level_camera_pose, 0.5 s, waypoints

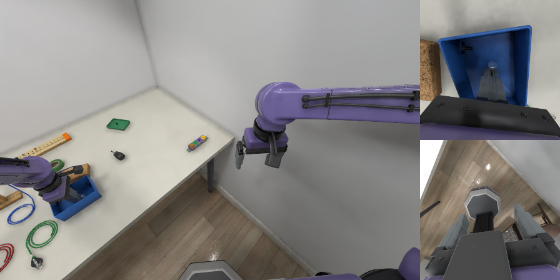R 134 405 275, 0 100 0, 100 0 8, 94. L -532 643 265, 4 100 2, 43 0 -90, 2. Base. Camera 1442, 0 75 67, 100 0 0
R534601319500600500600500508094 L367661316504600502543500410002 B500500500

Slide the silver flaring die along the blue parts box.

L366661316504600502550500413024
